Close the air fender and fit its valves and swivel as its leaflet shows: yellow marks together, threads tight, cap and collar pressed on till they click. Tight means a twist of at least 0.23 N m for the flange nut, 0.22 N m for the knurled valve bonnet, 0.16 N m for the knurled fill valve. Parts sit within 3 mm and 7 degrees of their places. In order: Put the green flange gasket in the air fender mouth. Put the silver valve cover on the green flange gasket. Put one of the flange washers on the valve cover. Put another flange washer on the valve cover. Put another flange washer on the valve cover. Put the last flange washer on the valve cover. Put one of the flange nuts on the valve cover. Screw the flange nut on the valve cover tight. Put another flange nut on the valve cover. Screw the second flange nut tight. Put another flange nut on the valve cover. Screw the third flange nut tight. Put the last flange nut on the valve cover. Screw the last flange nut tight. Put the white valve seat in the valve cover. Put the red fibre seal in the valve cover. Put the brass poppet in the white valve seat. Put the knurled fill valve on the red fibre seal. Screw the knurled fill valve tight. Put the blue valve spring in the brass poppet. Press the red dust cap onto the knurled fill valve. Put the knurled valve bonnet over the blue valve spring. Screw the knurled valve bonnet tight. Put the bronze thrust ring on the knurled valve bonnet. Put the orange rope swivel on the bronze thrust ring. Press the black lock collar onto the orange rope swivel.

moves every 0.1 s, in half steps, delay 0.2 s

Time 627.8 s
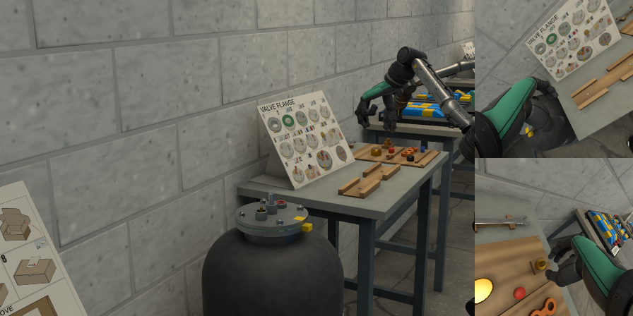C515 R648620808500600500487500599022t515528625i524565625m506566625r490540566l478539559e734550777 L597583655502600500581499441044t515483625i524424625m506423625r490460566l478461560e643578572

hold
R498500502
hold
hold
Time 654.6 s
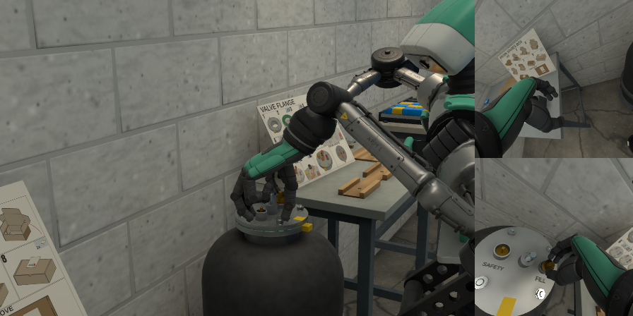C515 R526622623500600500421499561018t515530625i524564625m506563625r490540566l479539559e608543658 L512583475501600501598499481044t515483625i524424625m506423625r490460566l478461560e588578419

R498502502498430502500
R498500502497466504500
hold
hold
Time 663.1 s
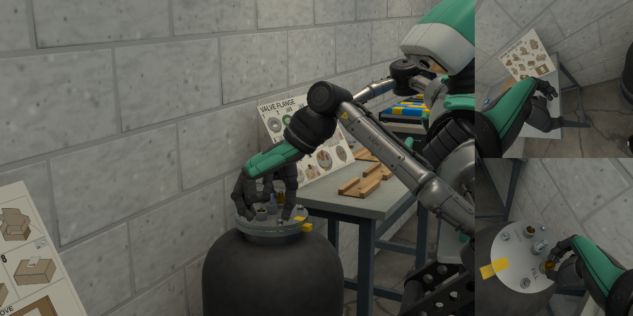C515 R526622623500600500400500495019t515530624i524564625m507563625r490540566l479539559e622550664 L512583475501600501598499481044t515483625i524424625m506423625r490460566l478461560e588577419

R500500502t500505500i499495500m500495500
R500500502500500500500
Rt500504500i500495500m500495500
Rt500499500i500495500
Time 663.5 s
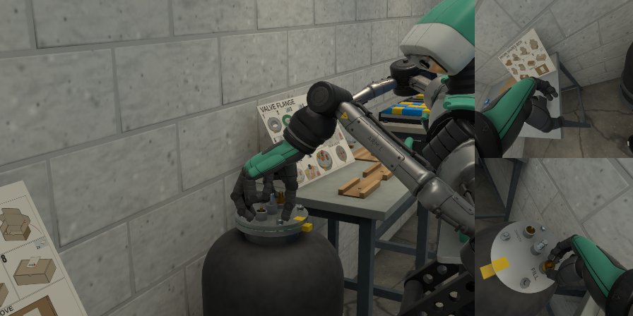C515 R526622623500600500400500496014t515532624i523561625m507561625r490540566l479539559e622550664 L512583475501600501598499481044t515483625i524424625m506423625r490460566l478461560e588577419

Ri500495500m499500500
Ri500495500
Rt500502499i500499499m500498499
Rt500507498i499498498m500496498r500500499l500500499
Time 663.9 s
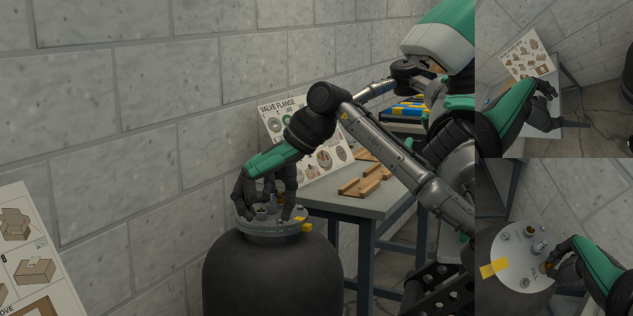C515 R526622623499600500400499495010t515532624i524556626m506559626r490540566l479539559e622550664 L512583475501600501598499481044t515483625i524424625m506423625r490460566l478461560e588577419

Ri499498499m500496499r500500497l501500497
Ri499497499
R500500500500530500500t500506499m500496499r500500497e492512500 Le500502500
R500502500500570500500t500507498i499496498m500496498r500500497l500500498
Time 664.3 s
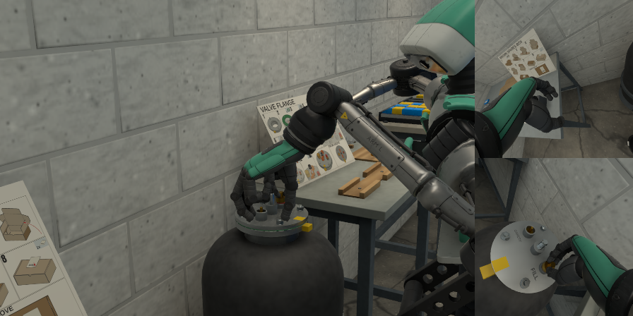C515 R526623623500600500400500495008t515534624i523556625m506558625r490540564l479539558e622550664 L512583475501600501598499481044t515483625i524424625m506423625r490460566l478461560e588577419

R500502500500598500500l500500498
R500502502500608500500t502508498m500495498r500500497l500500498
R500502502500610500500t502509498i499496499m500494498r500500497l501501498
R500502502502610500500t502510497i499495498l501501498
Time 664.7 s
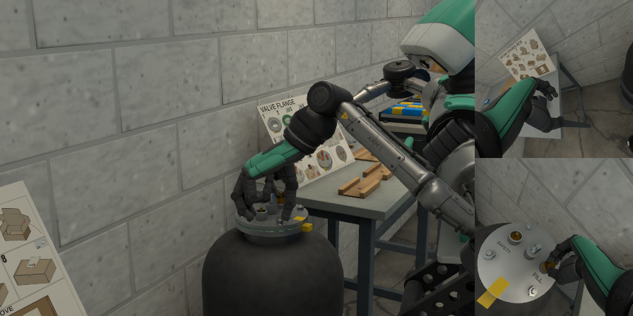C515 R526623623499600499410500544007t514535624i523555625m506558625r491540561l479539555e616552663 L512583475501600501598499481044t515483625i524424625m506423625r490460566l478461560e588577419

R502502500502610498500i499495499r499501498l500501498e405490444
R502502500500610498500r499501498
R502502500500610498500l500501498
R502502500500610498500e434500442
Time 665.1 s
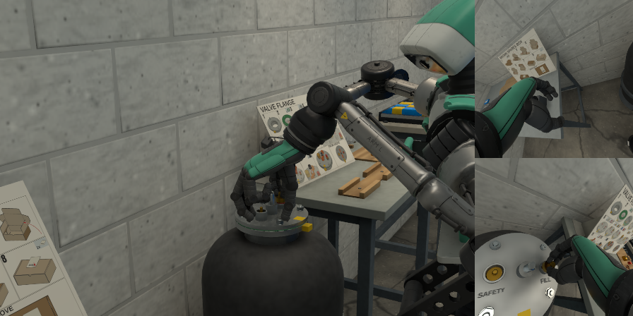C515 R526623623498600500468499595007t515535624i523555625m507558625r490541558l479540553e598551655 L512583475501600501598499481044t515483625i524424625m506423625r490460566l478461560e588577419

R502502500500610498500m499494497r500501499l500501499e442474435
R502502500500610500500e451480441
R502502498500608500500e461494451
R502502498500608500500t502510497i499496498r500502499
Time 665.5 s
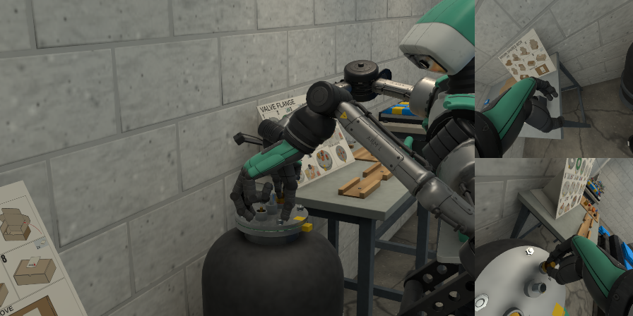C515 R526623624499600501545499589006t515535624i523555625m506557625r490541557l478541551e584549643 L511583475501600501598499481044t515483625i524424625m506423625r490460566l478461560e588577419

R502500498500608500500
R502500498498610500500
R502500498498610500500
R502500498500610502500
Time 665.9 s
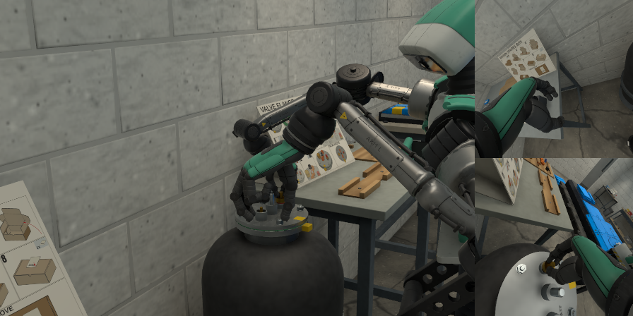C515 R526623624500600502595499532006t515535624i524555625m506557625r490543556l478542551e578551636 L511583475501600501598499481044t515483625i524424625m506423625r490460566l478461560e588577419

R502502498500608502500e520512531
R500502498500608502500
R500502498500610502500
R500502498500610502500
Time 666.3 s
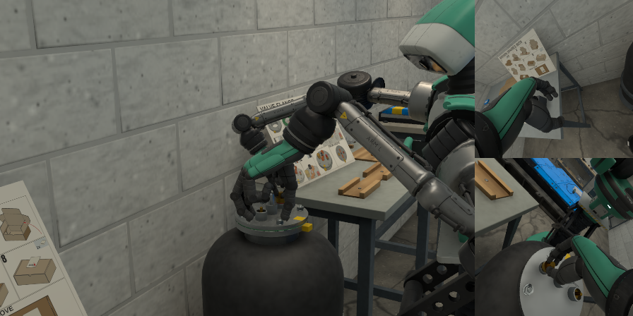C515 R526623624501600502590499456006t515534624i523555625m506556625r490543556l478542551e579556639 L511583475501600501598499481044t515483625i524424625m506423625r490460566l478461560e588577419

R500502500500610502500
R500502500500610502500m500496499
R498502500500610502500
R498502500500610502500
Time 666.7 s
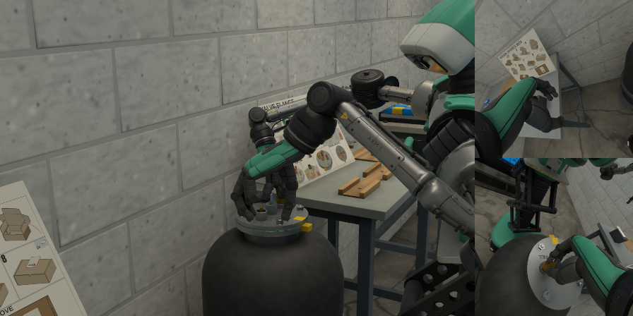C515 R526623624502600501533501406006t515534624i523555625m506556624r490543556l478542551e591557650 L512583475501600501598499481044t515483625i524424625m506423625r490460566l478461560e588577419

R500502502500610502500
R500502502502610502500
R500502500499584504500
R500502500499540504500
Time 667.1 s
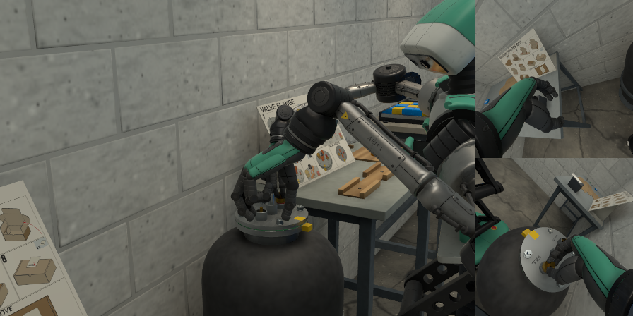C515 R526623623503600500457501410006t515534624i523555625m506557625r490543556l478542551e609554661 L512583475501600501598499481044t515483625i524424625m506423625r490460566l478461560e588577419

R498502502500510502500
hold
Ri499497499
R500500500502496502500t501505499i500498500m500498500
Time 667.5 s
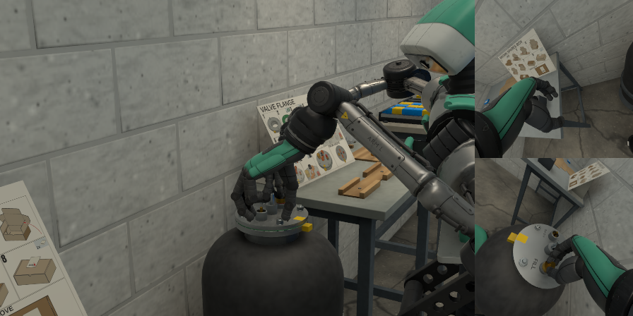C515 R526623623501600499433500425006t515534624i523555625m506556625r490543556l478542551e617551663 L512583475501600501598499481044t515483625i524424625m506423625r490460566l478461560e588577419

R498500500502490502500t499500500i500501500m500501500
R498500500500474502500t500499500
R500500500500456502500t500498500i500502500m500502500
R500498500500432500500t500498500i500502500m500503500
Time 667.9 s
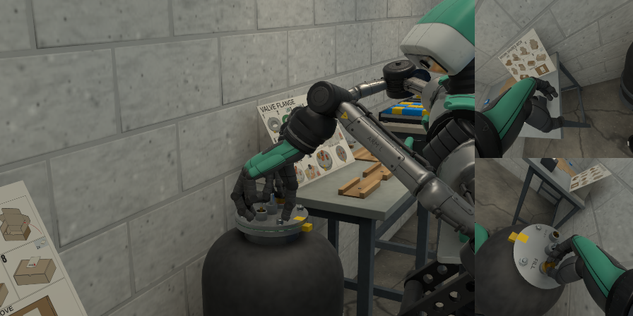C515 R526623623501600499437500422008t515533624i524555625m506557625r490543556l478542551e617552663 L512583475501600501598499481044t515483625i524424625m506423625r490460566l478461560e588577419

R498498500500408500500t500497500i500503500m500504500
R498498500500392500500t500498500i500503500e411512458
R498496500500388500500t500500499i500504500m500503500r500499502l500499501
R500496500500388500500t500501500i500504500r500496504l500499503
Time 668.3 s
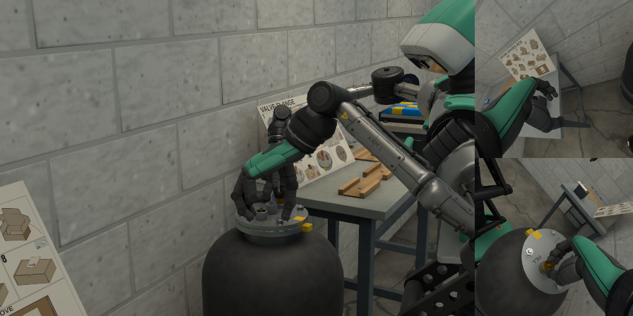C515 R526623623501600500486500401014t515530624i524558625m506561625r490543556l478542551e608556661 L512583475501600501598499481044t515483625i524424625m506423625r490460566l478461560e588577419

R500498498500388500500r500499505l500499503
R500500500502386500500r500499503l501498506
R500500500502386498500r500500502l500500503
R500500500502388498500t500499500r500500502l500500503
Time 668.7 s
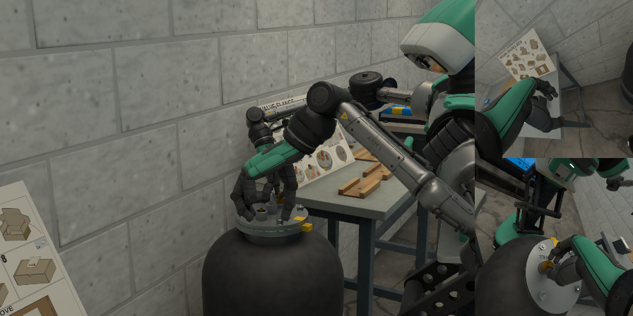C515 R526622623500600499561499421017t515531624i524563625m506563625r490541560l478541554e589558649 L512583475501600501598499481044t515483625i524424625m506423625r490460566l478461560e588577419

R500498500502388500500r500500502l500500502e464484456
R500498502504388501500r500500502e478464465
R502498502504388501500r500500502e489452475
R500498502502386500500r500500502l501500501
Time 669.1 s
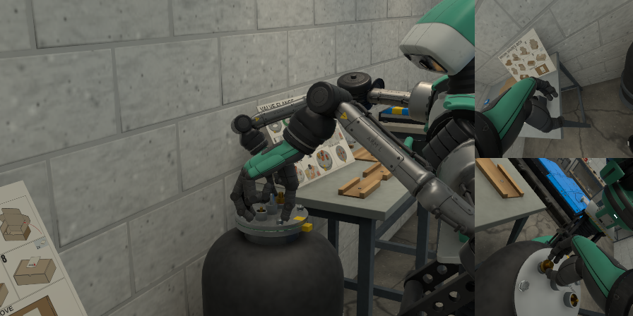C515 R526623623500600500599500489018t515530624i524563625m506563625r490541562l478540558e579557639 L511583475501600501598499481044t515483625i524424625m506423625r490460566l478461560e588577419

R500498502502386500500r500500502
R499496504502388500500r500500502
R502498502502388500500e528458522
R502500500500388500500
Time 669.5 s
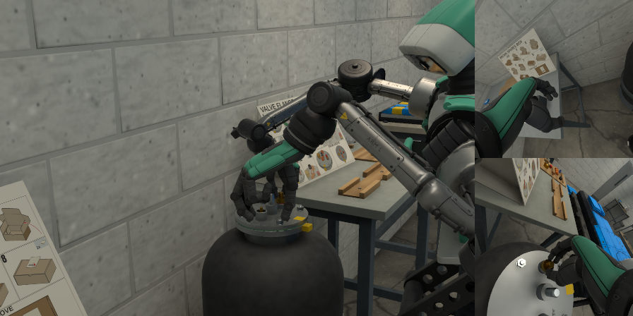C515 R526622623500600501577500564018t515530624i524563625m506563625r490541565l479540559e579549636 L511583475501600501598499481044t515483625i524424625m506423625r490460566l478461560e588578419

R500498500500388500500e547474542
R500498500500390500500
R500500500500390500500
R502500500500388500500
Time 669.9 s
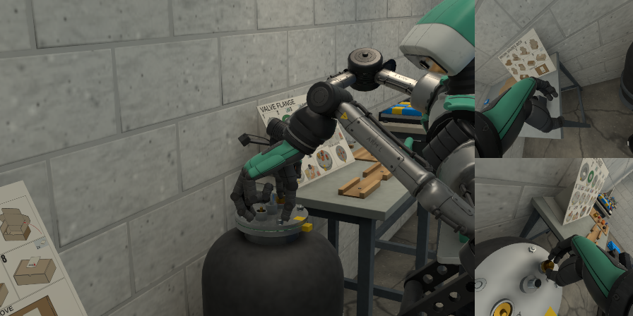C515 R526622624499600501507499600018t515530624i524563625m506563625r490541566l479540559e586542642 L512583475501600501598499481044t515483625i524424625m506423625r490460566l478461560e588578419

R502500500498388500500e589516567
R502498500498390502500e599538569
R502500500498390502500e604550563
R502504500500392502500
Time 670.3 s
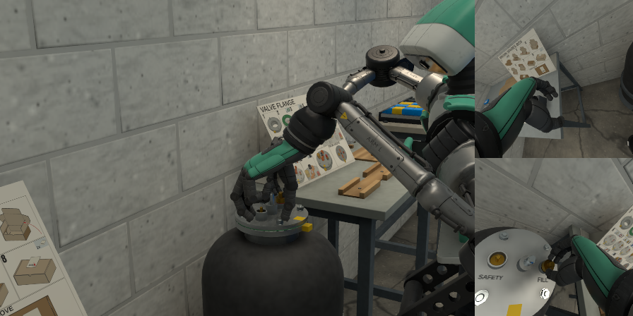C515 R526622623500600500433500574018t515530624i524563625m506563625r490541566l479540559e601541654 L511583475501600501598499481044t515483625i524424625m506423625r490460566l478461560e588577419

R498502502498400502500
R498502502498416500500
R498500502498452502500
hold
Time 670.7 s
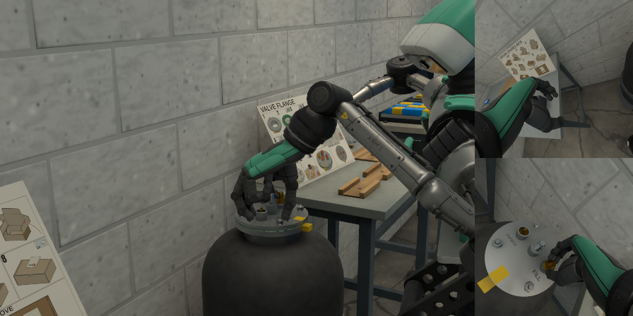C515 R526623623500600500400500509018t515530624i524563625m506563625r490541566l479540559e619548663 L512583475501600501598499481044t515483625i524424625m506423625r490460566l478461560e588577419

hold
hold
hold
Rt500504500i500497500m500497500
R500500502500500500500t500505500i500496500m500496500
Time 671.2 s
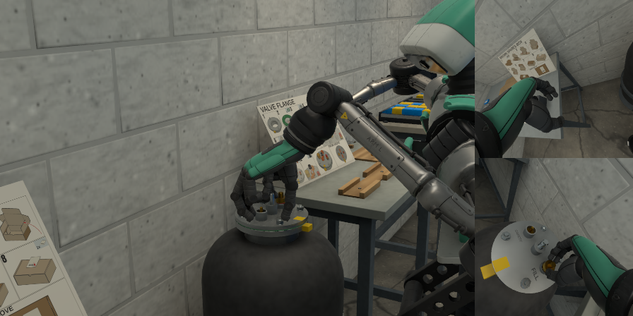C515 R526623623499600499400499495018t515530624i524563625m506563625r490541566l479540559e622549664 L512583475501600501598499481044t515483625i524424625m506423625r490460566l478461560e588577419

Rm500496500
Rt500504500i500496500m500496500
Rt500499500i500496500m500496500
Rt500502500i499500500m501500500
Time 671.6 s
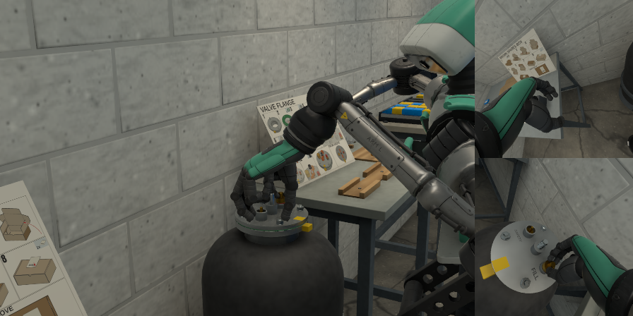C515 R526623623499600499400499495011t515533625i524559625m506559625r490541566l479540559e622549664 L512583475501600501598499481044t515483625i524424625m506423625r490460566l478461560e588577419

R500500500t500507498i500500499m500498499r500500499l500500499
Rt501511497i499499499m500497498r500500497l500500497
R500500498500512500500t500507498i500499500m500498499
R500502500500550500500t500507498i500498500m500497499r500500497e482514500
R500502500500586500500t500508497m500496498r500500497l501501498
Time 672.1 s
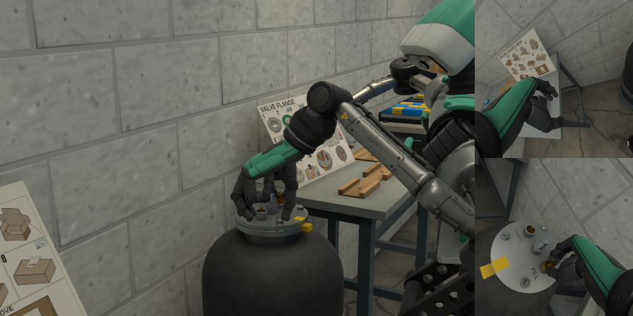C515 R526623623499600499400499496008t515535624i523558625m506559625r490541564l479540557e622549664 L512583475501600501598499481044t515483625i524424625m506423625r490460566l478461560e588577419

R498502502500604500500t501509498i500497499m500495498l501501498
R498502502500606500500t502509497i499497499m500494498r500500497l500501498
R500500502500606500500t502511497i499497499r500500497l500500498
R500502502502606498500l500500498
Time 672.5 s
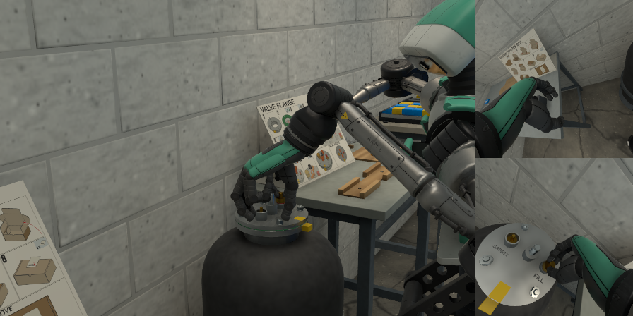C515 R526623623499600499415499552007t514535624i524556625m507559625r490541561l479541555e615551662 L512583475501600501598499481044t515483625i524424625m506423625r490460566l478461560e588578419

R500502500502606498500t502511497r500501497l500501498e409490443
R500502500500606498500m499495498l500501498
R500500502500606498500
R502502500500604498500t503511497r499501499e440500445
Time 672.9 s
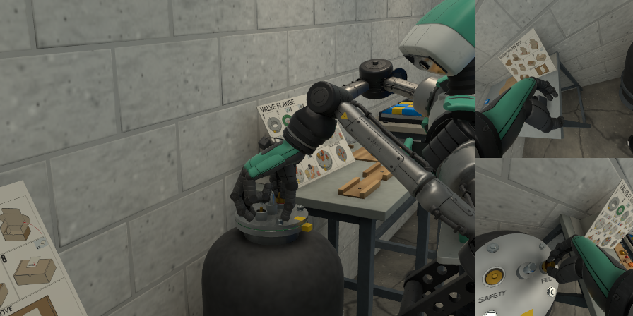C515 R526623623498600500474499596007t515535624i523557625m507558625r490541557l479541552e597550654 L511583475501600501598499481044t515483625i524424625m506423625r490460566l478461560e588578419

R502502500502604498500e446488442
R502500500502606498500e456488446
R502500500500606500500e465502458
R502502500500604500500e474506466
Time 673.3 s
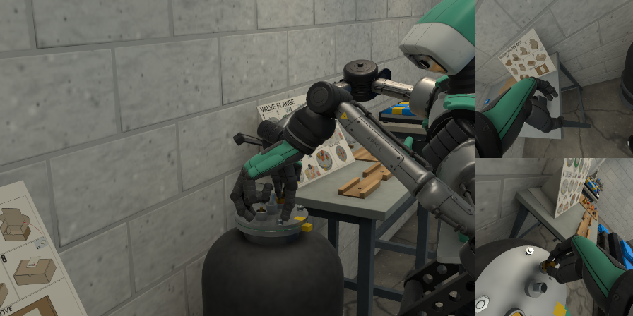C515 R526623623499600501547499588007t515536624i524557625m506558625r490542556l478542551e584549643 L511583475501600501598499481044t515483625i524424625m506423625r490460566l478461560e588577419

R504500501500604500500
R504500501500592500500
R502502500498554500500
R502500500498518500500
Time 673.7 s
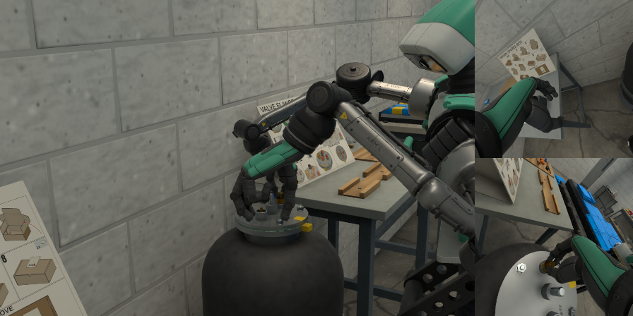C515 R526623624500600502594499533007t516535625i524557625m506557625r490542556l478542551e578551635 L511583475501600501598499481044t515483625i524424625m506423625r490460566l478461560e588577419

hold
hold
Rt501507498m500498499
Rt500502500i500499500m500499500
Rt500499500i500501500m500501500
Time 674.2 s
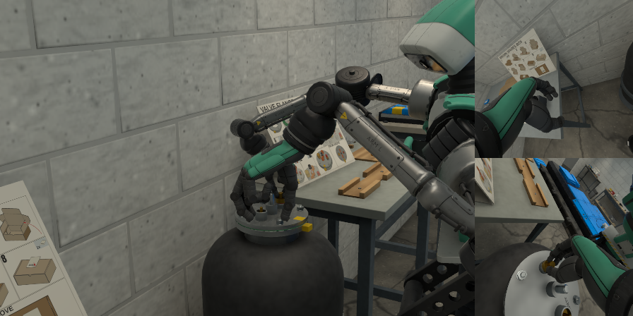C515 R526623624501600501598499518007t515535625i524557625m506557625r490542556l478542551e577553635 L511583475501600501598499481044t515483625i524424625m506423625r490460566l478461560e588577419

Rt500499500i500502500m500502500
R502502498t500498500i500503500m500503500
Rt500498500i500503500m500503500
Rt500494499i500507500m500507500r500499502l500499501
Rt499488499i500514500m500511500r500497503l500499504
Rt499488499r500499506l500499503
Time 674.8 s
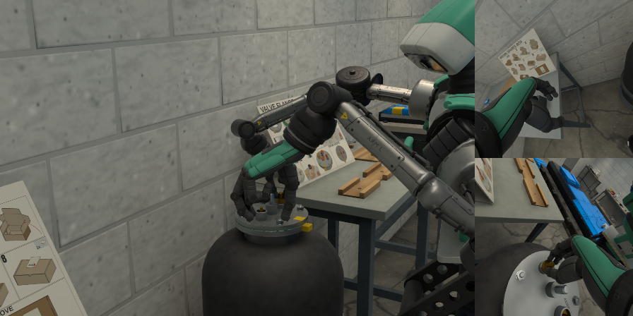C515 R526623623501600501598499518013t516532625i524559625m506560625r490542556l478542551e577553635 L512583475501600501598499481044t515483625i524424625m506423625r490460566l478461560e588577419

Rt500494500i500506500l501499505
Rt500499500r500500503l501499504
Rr500500502l501499504
Rt500501500r500500502
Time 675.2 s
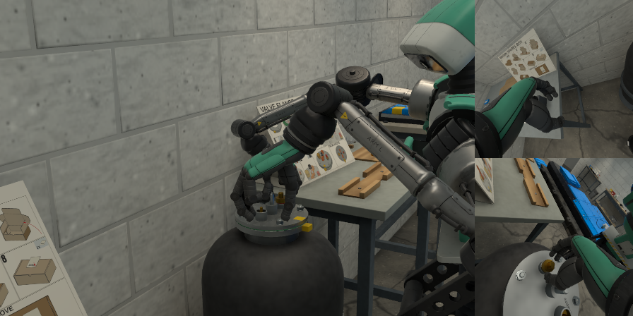C515 R526623623501600501598499518036t515521624i524572625m506571625r490540561l478540555e577553635 L512583475501600501598499481044t515483625i524424625m506423625r490460566l478461560e588577419

Rr500500502
Rr500500502l500500501
Rr500500502
hold
R500502500
R500510500500494500500
R500516500500482500500
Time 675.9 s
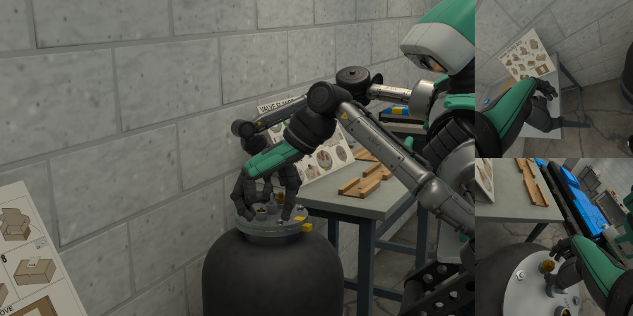C515 R526623623501600501598499519034t515522624i524572625m506571625r490540566l479539560e577553635 L512583475501600501598499481044t515483625i524424625m506423625r490460566l478461560e588577419

R500512500500464500500
R500506500500454500500
R500500500500464500500
R502500500500480500500
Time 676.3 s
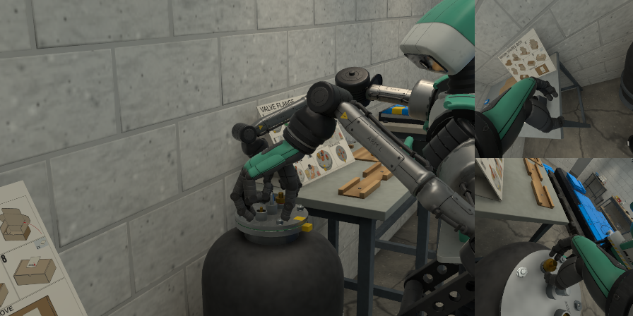C515 R526626624501600501595499531034t515522624i524572625m506571625r490540566l479539560e577553635 L511583475501600501598499481044t515483625i524424625m506423625r490460566l478461560e588577419

Re500490498
hold
hold
hold
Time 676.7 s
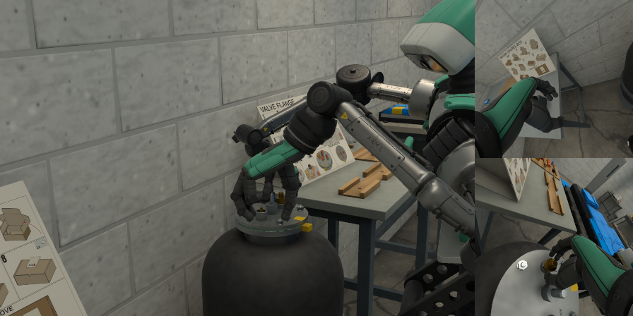C515 R526626624500600501588499547034t515522624i524572625m506571625r490540566l479539560e577552635 L512583475501600501598499481044t515483625i524424625m506423625r490460566l478461560e588577419

Rt500503500i500497500m500497500
Rt500504500i500496500m500496500
Rt500504500m500496500
Rt500504500i500496500m500496500
Rt500499500i500496500m500496500
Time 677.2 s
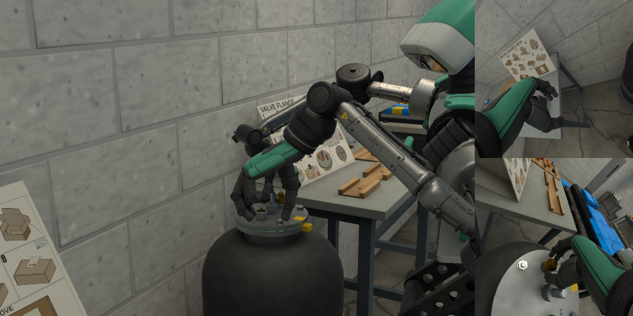C515 R526626624500600501588499547030t515524624i524569625m506569625r490540566l479539560e577551635 L512583475501600501598499481044t515483625i524424625m506423625r490460566l478461560e588577419

Rm500496500
Rt500503500i499500500m500499500
Rt501515497i499495499m500495498r500500498l500500498
Rt502525493i499490497m500490496r500500497l501500497
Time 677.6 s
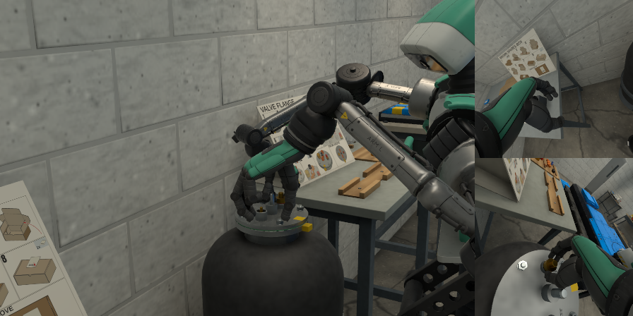C515 R526626624500600501588499547026t515524624i524566625m506565625r490540566l479539560e577551635 L512583475501600501598499481044t515483625i524424625m506423625r490460566l478461560e588577419

Rt502528490i499487496m500487494
Rr500500497l501501497
Rt502527490i498486495m499486494r500500497
Rl500500498
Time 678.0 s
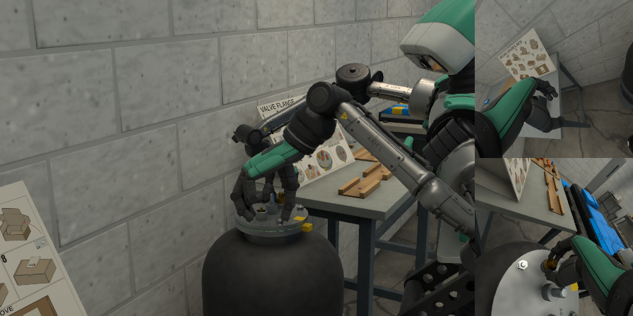C515 R526626623500600501588499547022t516528624i524565625m506564625r490540563l479539557e577551635 L511583475501600501598499481044t515483625i524424625m506423625r490460566l478461560e588577419

Rr500500497l500500498
hold
R500498500500504500500r500501497l500501498
R500498500500522500500
R500498500500540500500
